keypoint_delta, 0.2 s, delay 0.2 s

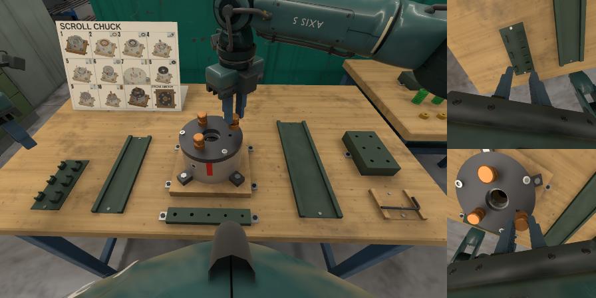R 24 284 371, 1 100 -1, 78 0 63, 24. L -432 304 312, 0 100 1, 86 1 -52, 29. Base. Head 2 47. Camera 1331, 0 73 68, 100 0 0

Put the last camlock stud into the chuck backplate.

R493511499517500514480500485 L500500500
